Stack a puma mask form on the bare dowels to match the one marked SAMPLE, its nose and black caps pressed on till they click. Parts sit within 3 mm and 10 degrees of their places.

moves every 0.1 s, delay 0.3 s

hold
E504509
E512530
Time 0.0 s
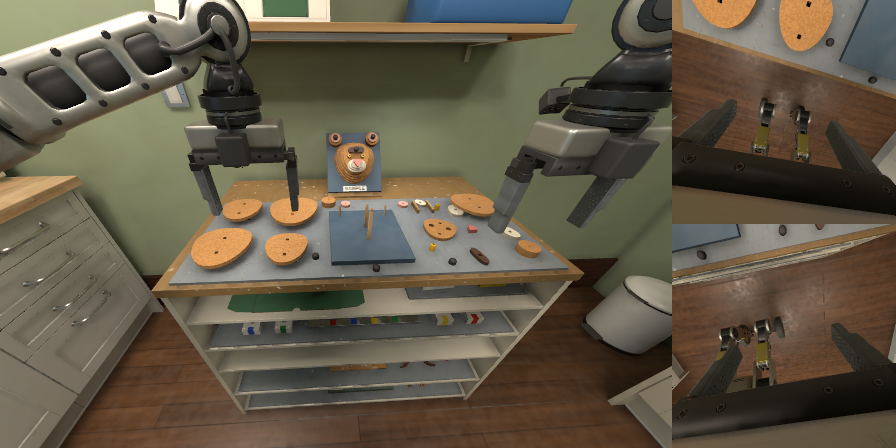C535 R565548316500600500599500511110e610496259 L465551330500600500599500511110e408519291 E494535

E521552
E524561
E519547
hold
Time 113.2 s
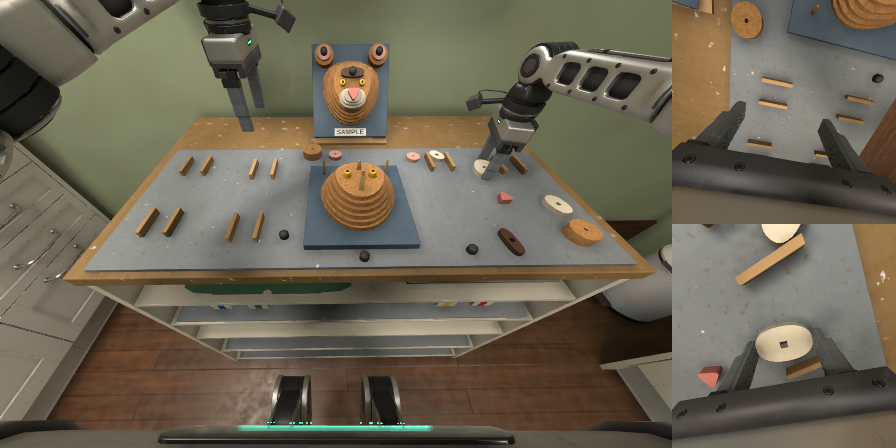C550 R588589368500600500526500597064e595527296 L456555362500600500500500400090e418521305 E500550

R468469484500515500500e506478492
R456469479499520500500e504479491
R450471475499523501500e502481493
R447474474499525501500e498483496
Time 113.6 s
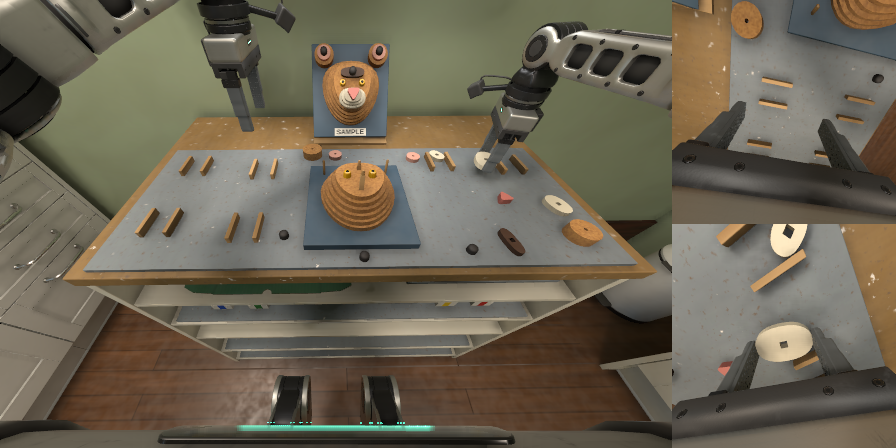C550 R582579365500600501535499594064e597520293 L456555362500600500500500400090e418521305 E500550

R445477473500525501500e493483500
R443479473500525500500e488483503
R443481473499526500500e484483505
R443483473499527501500e480482507
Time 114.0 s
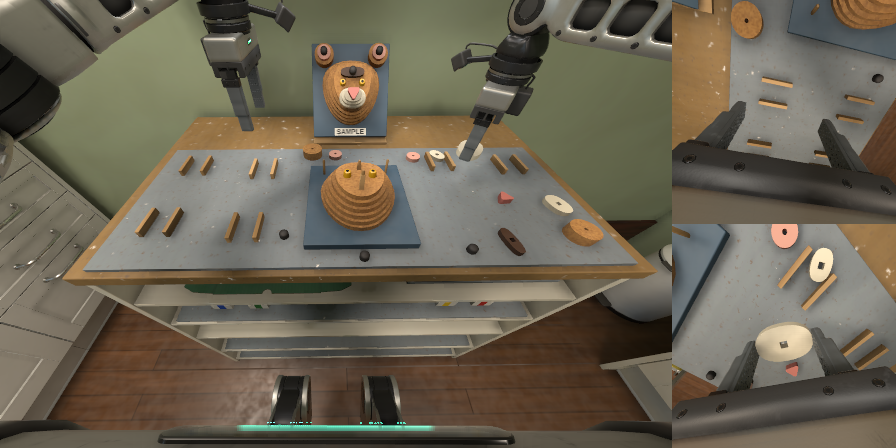C550 R563568356500600501562500579064e597514292 L456555362500600500500500400090e418521305 E500550

R442486472499527501500e477483507
R442489472500527501500e472483508
R443493473500526500500e469484508
R447497475500525500500e468486508
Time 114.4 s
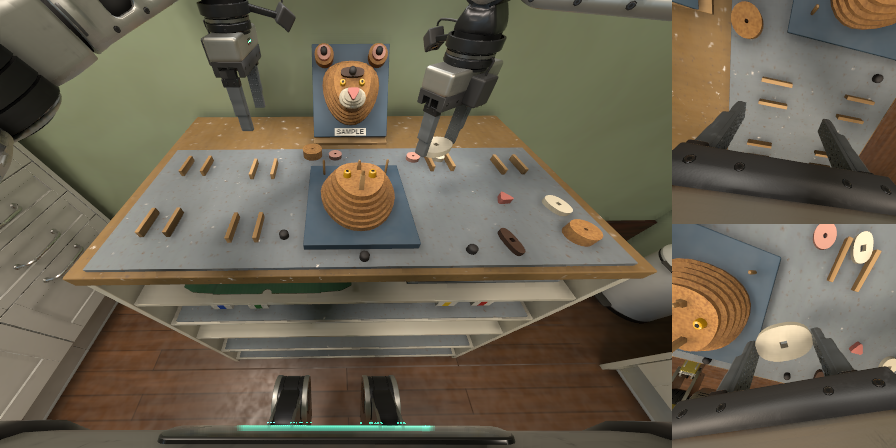C550 R536559342500600500589500545064e588505294 L456555362500600500500500400090e418521305 E500550

R460501481500519501500e475491506
R474505487500512501500
R488506494499506501500
R496505499
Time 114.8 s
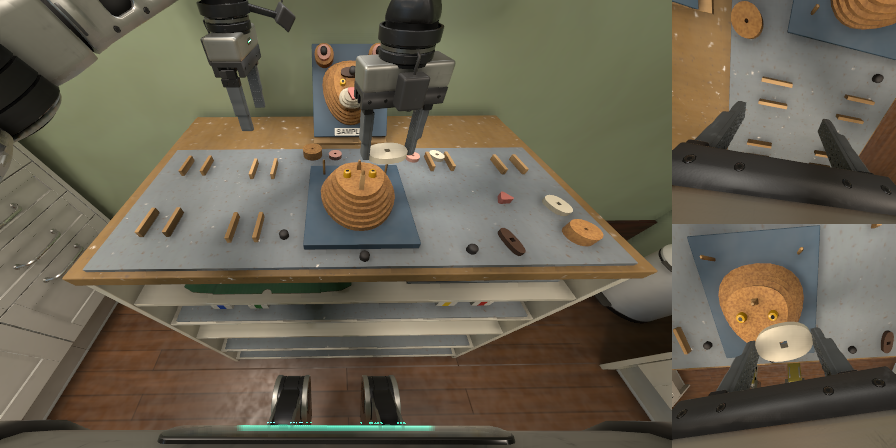C550 R512557331501600501600499509064e575499297 L456555362500600500500500400090e418521305 E500550

hold
R500501500
hold
hold
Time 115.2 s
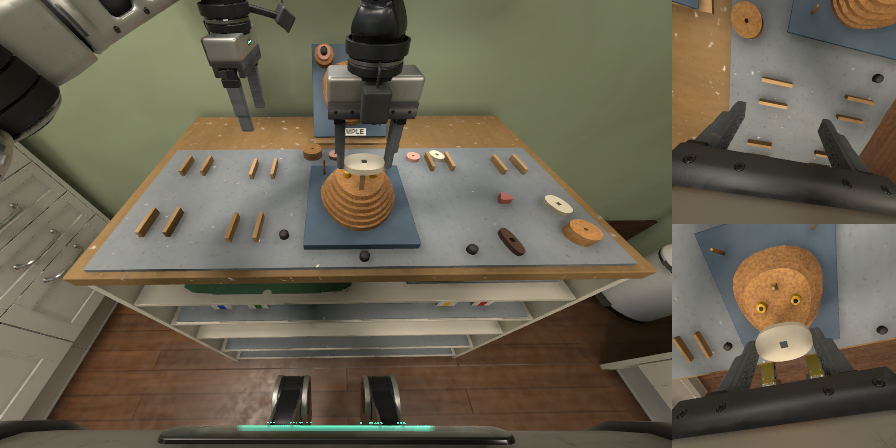C550 R508559329500600500600500502064e573499298 L456555362500600500500500400090e418521305 E500550

hold
R501501500
R501503500
R501506500
R501508499
R500510499
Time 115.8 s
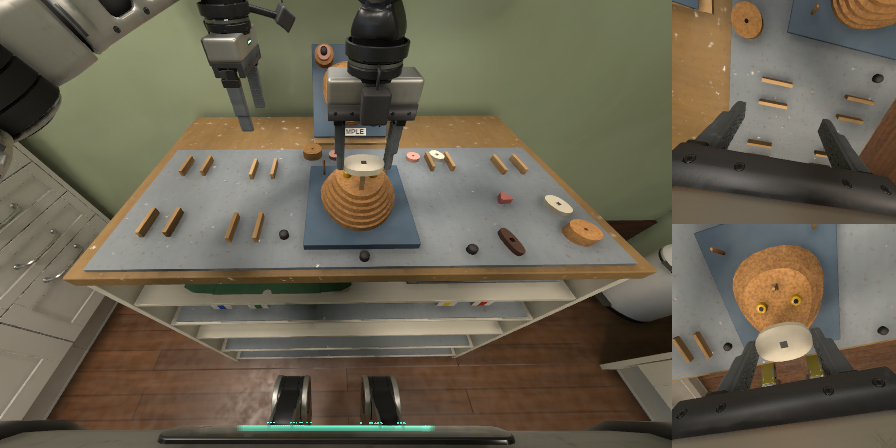C550 R508559329500600500600500502064e573499298 L456555362500600500500500400090e418521305 E500550

R500513500
R500516501
R501517500
R501515500
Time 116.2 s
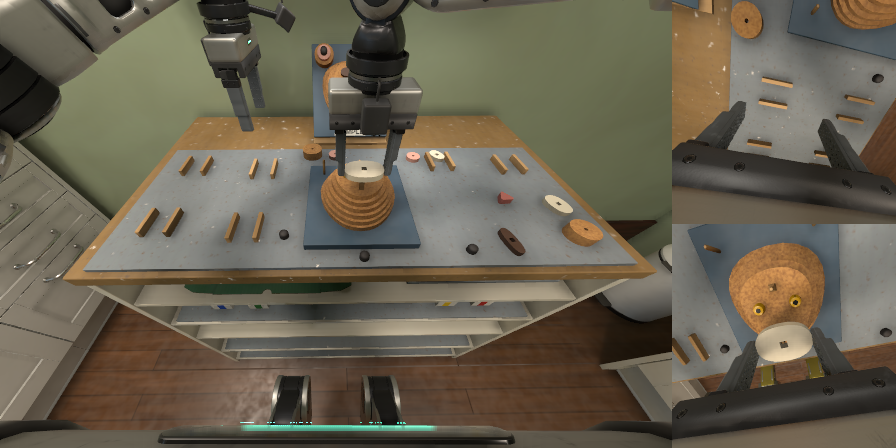C550 R508563329500600500600500502064e573501299 L456555362500600500500500400090e418521305 E500550

R500510500
R500505500
hold
hold
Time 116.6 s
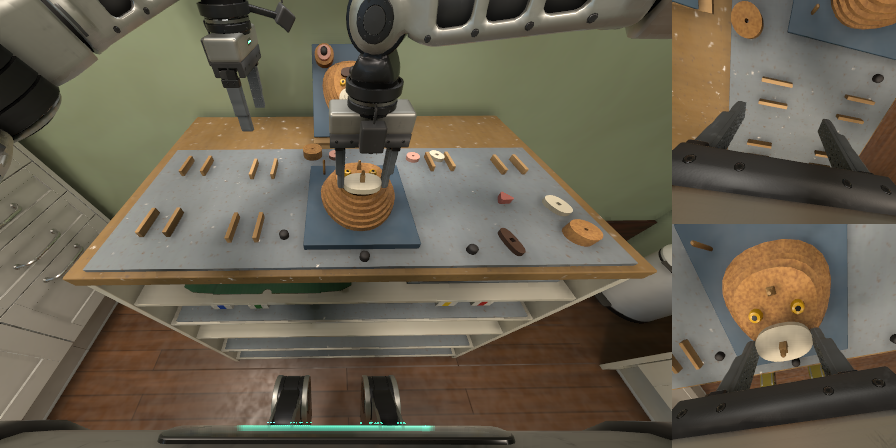C550 R508570329499600500600501502064e573504300 L456555362500600500500500400090e418521305 E500550

R501502500500500500514
R501502500500500500508
hold
hold
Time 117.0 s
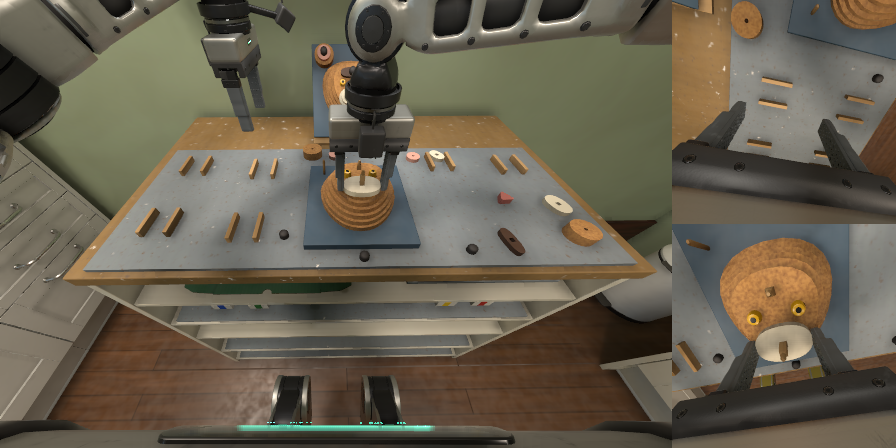C550 R508570329500600500600500502079e573504301 L456555362500600500500500400090e418521305 E500550

R499496500
R499491500e499493497
R502483501e501490495
R508476501e506489493
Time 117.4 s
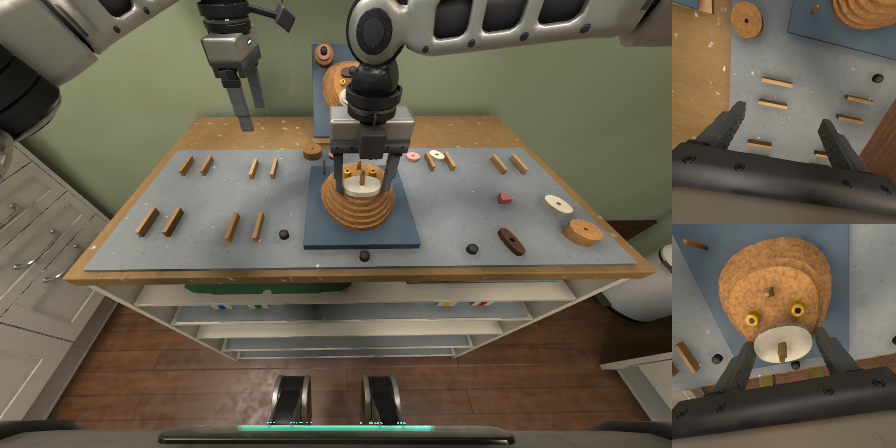C550 R508570329500600500600500502072e573504300 L456555362500600500500500400090e418521305 E500550

R520473501500499500500
R536477502500497500500
R549482503500496500479
R557486504500496500500e541502477
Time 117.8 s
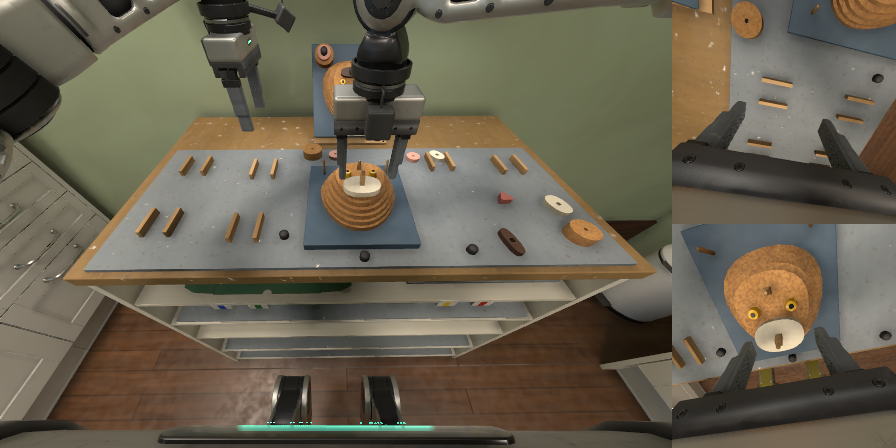C550 R512561329500600500600500502072e577500297 L456555362500600500500500400090e418521305 E500550

R560490503500496499500e540505475
R561496503500496499500e538510475
R562503504500495500500e536515475
R562508505500495500500e532516475
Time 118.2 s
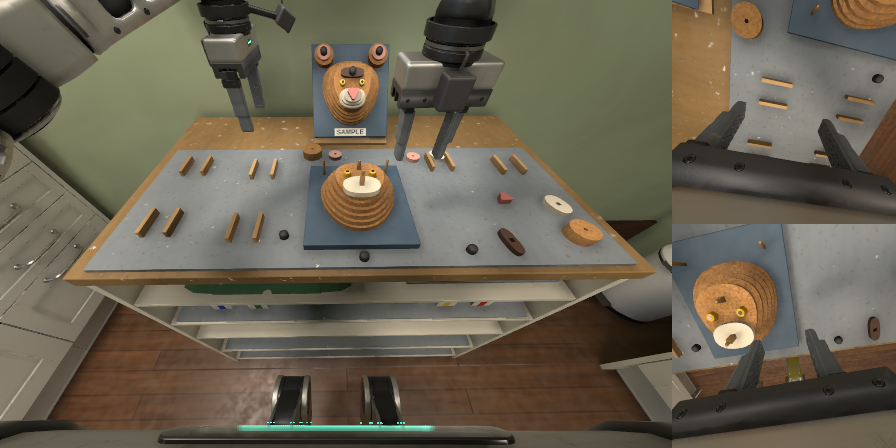C550 R535554330500600501600500508051e594501288 L456555362500600500500500400090e418521305 E500550

R561510504500496499500
R561510504500496499500
R561514504499496499500
R559518504500496499500
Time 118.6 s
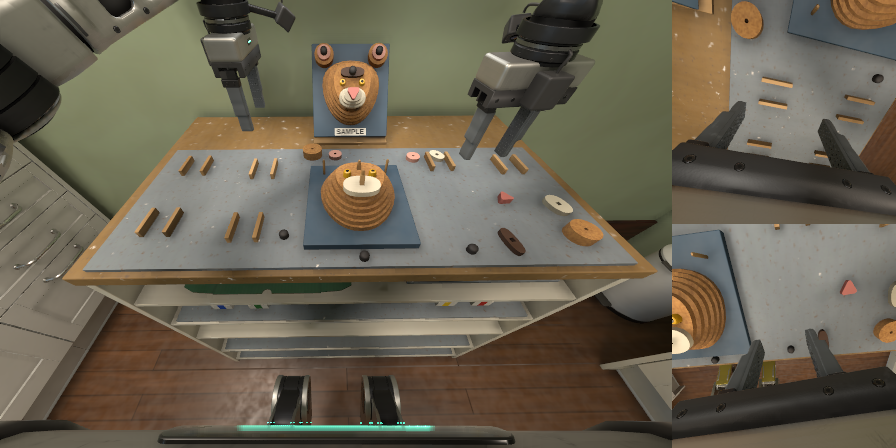C550 R562557332499600501599501515051e609508277 L456555362500600500500500400090e418521305 E500550

R557522504500496499500e515515481
R555526504500496500500e512514483
R553529504500496500500e509514487
R551530503500496499500e507514490
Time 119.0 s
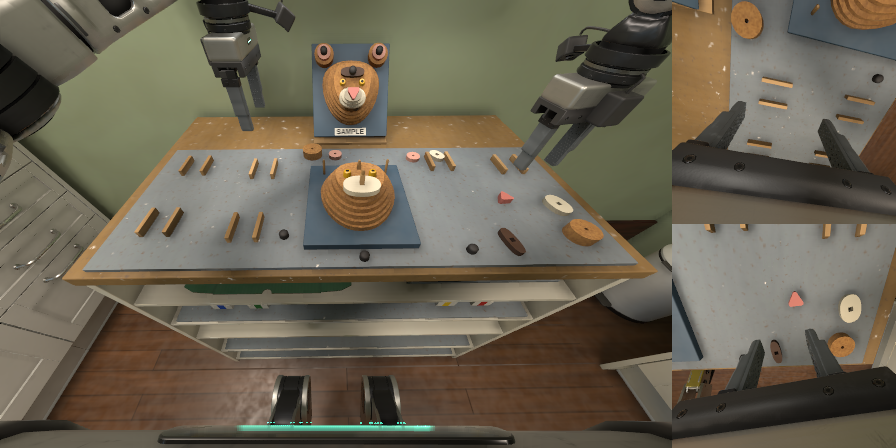C550 R588564334500600500598500521051e617516268 L456555362500600500500500400090e418521305 E500550

R542527503501497499500e505511493
R529522502e503507496
R516515501500499500500
R506509501
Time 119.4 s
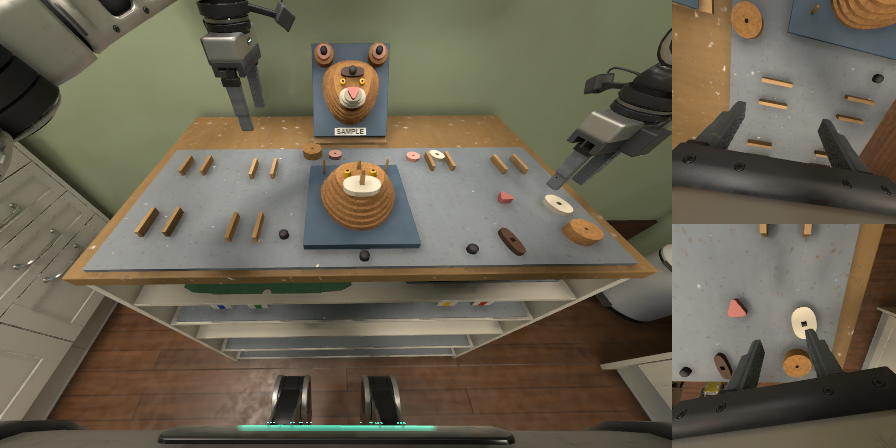C550 R608575335500600500596500526051e620520264 L456555362500600500500500400090e418521305 E500550

R500504501
hold
hold
R500500500
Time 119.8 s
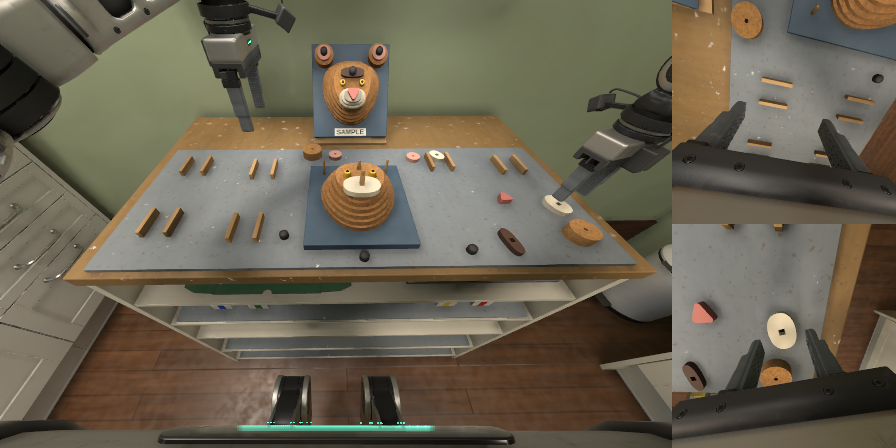C550 R614581336500600500596500528051e620523264 L456555362500600500500500400090e418521305 E500550

hold
R500501500
R499504500
R499508500500499499500
R499512500
R499513500
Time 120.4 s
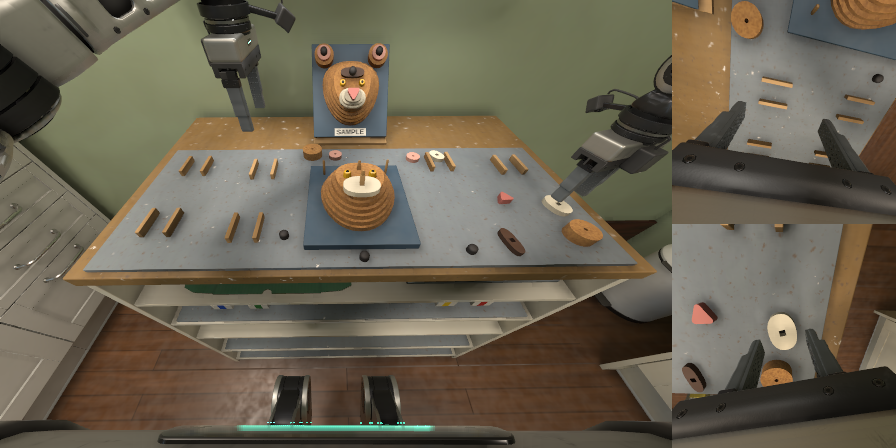C550 R613582336500600500596500528051e620523264 L456555362500600500500500400090e418521305 E500550

R500513500
R500510500
R500506500
R500502500500500500460
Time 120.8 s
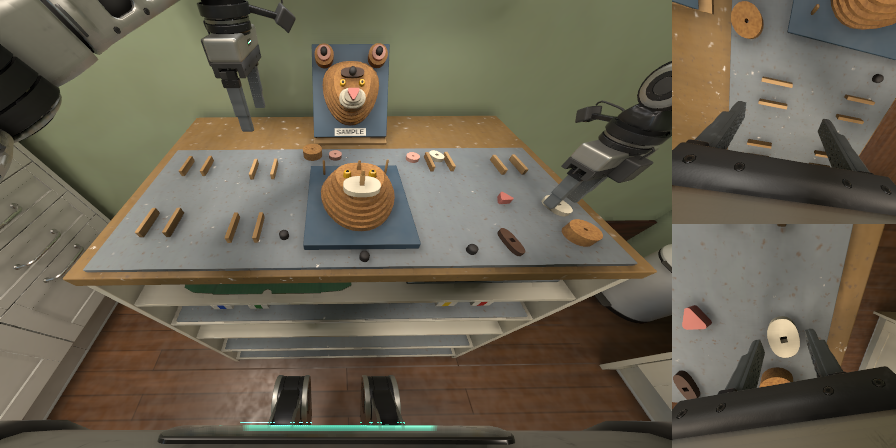C550 R613587336501600500596499529051e620525264 L456555362500600500500500400090e418521305 E500550

R500500500500500500460
R500500500500500500460
R500500500500500500490
R500497500500500500490
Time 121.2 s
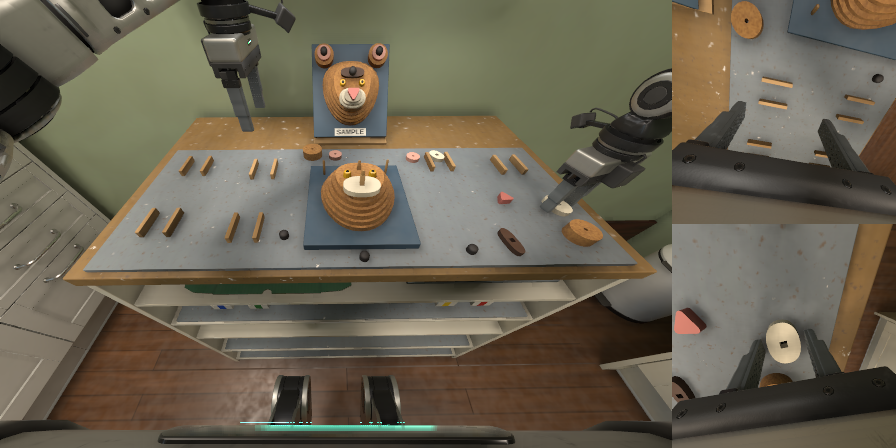C550 R613589336501600500596499529037e620525264 L456555362500600500500500400090e418521305 E500550

R500492499500500500490
R494486499500498500500
R484480499500494500500
R468478499500489500500
R452480497500483500500e495488507
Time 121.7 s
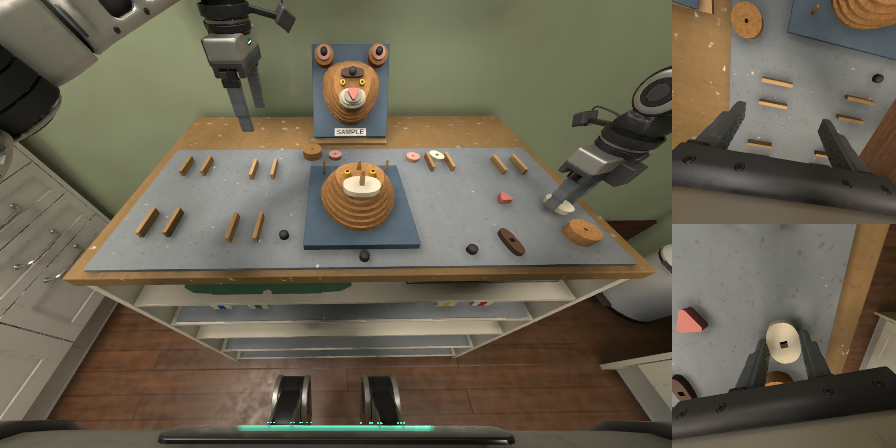C550 R613587335501600500596499529037e620524264 L456555362500600500500500400090e418521305 E500550

R442483496500480500500
R438484496499478500500
R437485496499478501500
R436486496499478501500
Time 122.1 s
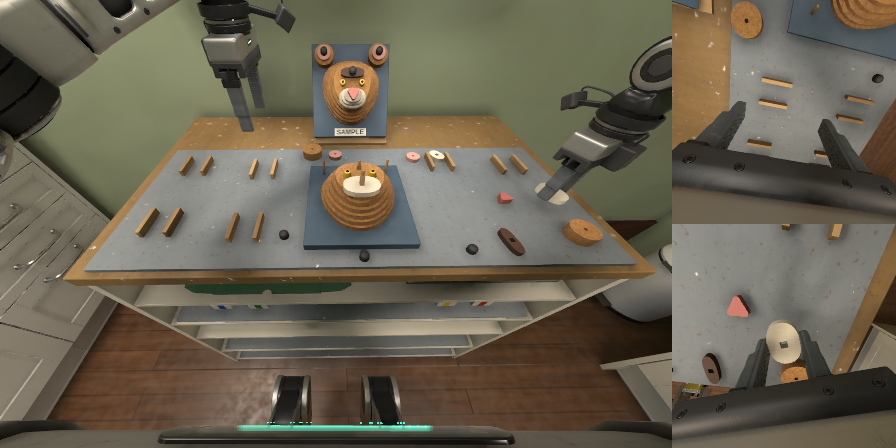C550 R597578335501600501588499547037e619520266 L456555362500600500500500400090e418521305 E500550

R436485495500478501500e479485526
R437485496500477500500e475482527
R437485496500477500500e471482528
R436485496500478501500e467484528
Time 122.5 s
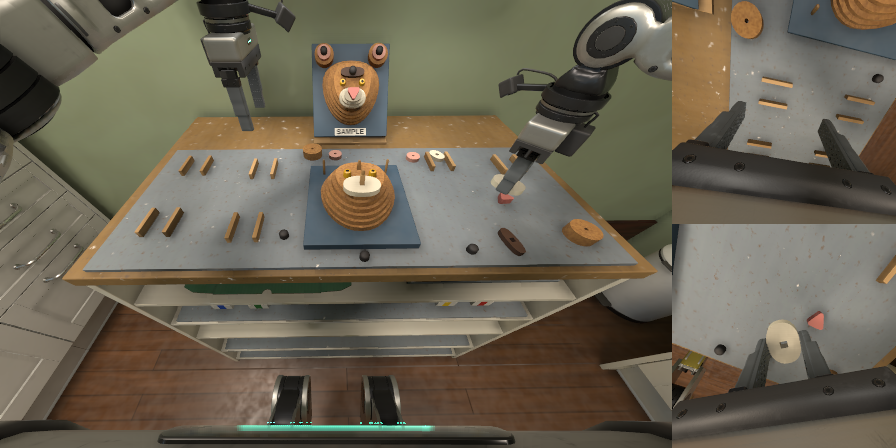C550 R569571333501600500568499573037e611514277 L456555362500600500500500400090e418521305 E500550

R437485496500478501500e463486528
R437485496500478500500e459487527
R438485496500478500500e456488525
R439486496500479501500e454490522
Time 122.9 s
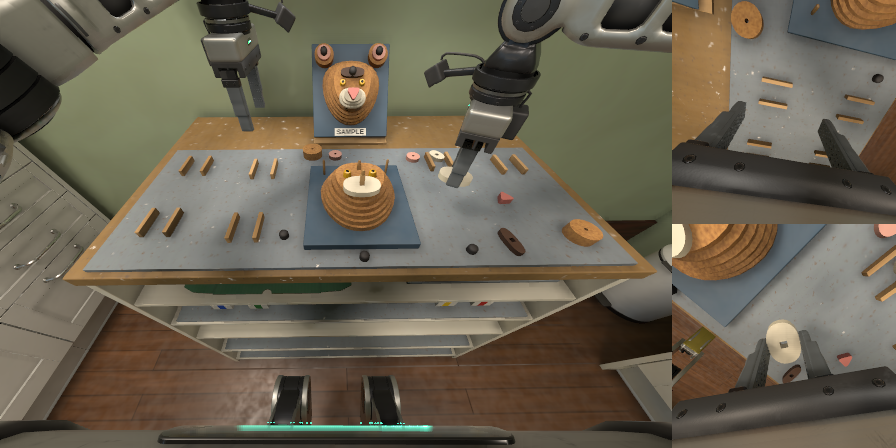C550 R542564331501600500539499592037e597507289 L456555362500600500500500400090e418521305 E500550

R449490496500482501500
R464497498500487501500
R480502499500493501500
R492504500500497500500
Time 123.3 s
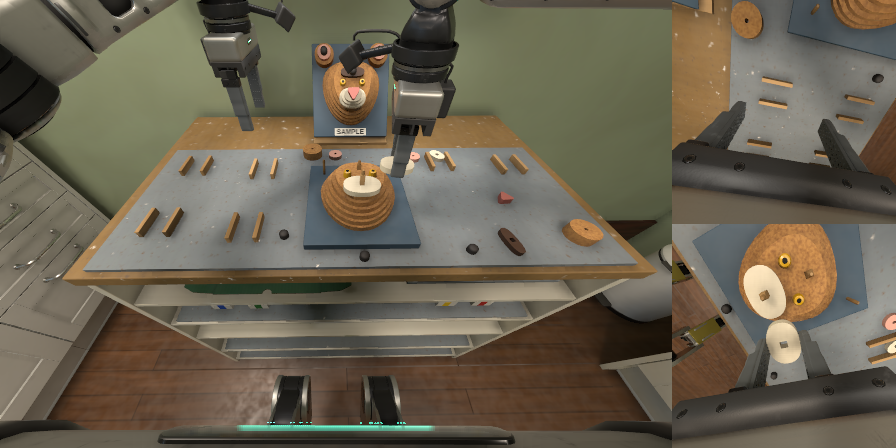C550 R515559329501600500508500600037e578503298 L456555362500600500500500400090e418521305 E500550

R499504500
hold
hold
hold
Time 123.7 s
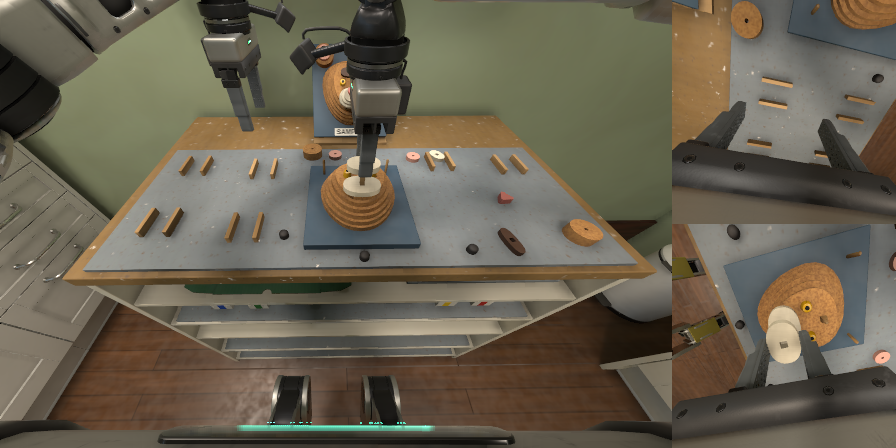C550 R507559328501600500498500600037e573504300 L456555362500600500500500400090e418521305 E500550

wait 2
R501502501
R501505501
R501510501
R500513500
